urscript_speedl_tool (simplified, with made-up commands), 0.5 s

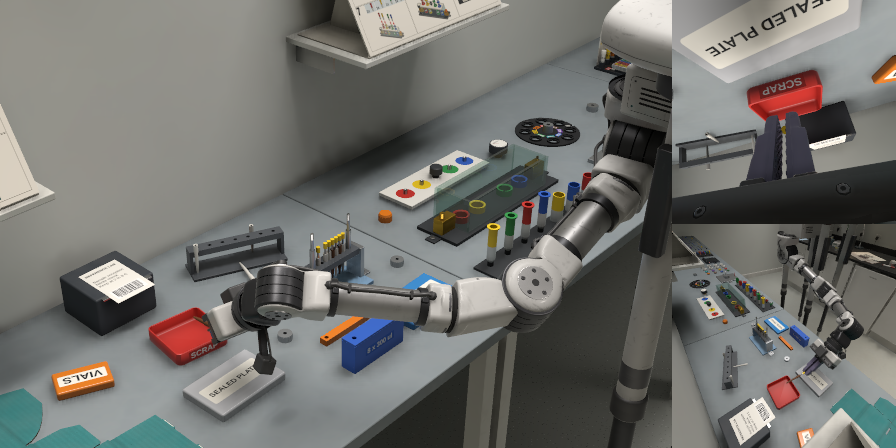R -185 955 1286, -46 70 54, -79 -5 -61, 6. Base. Camera 1038, 0 51 86, 100 0 0

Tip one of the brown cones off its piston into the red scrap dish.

speedl(in_tool([0.038, 0.005, 0.032, 0.02, -0.04, -0.09]), a=5)
rq_move(255)
set_base([0.000, 0.000, 0.000])
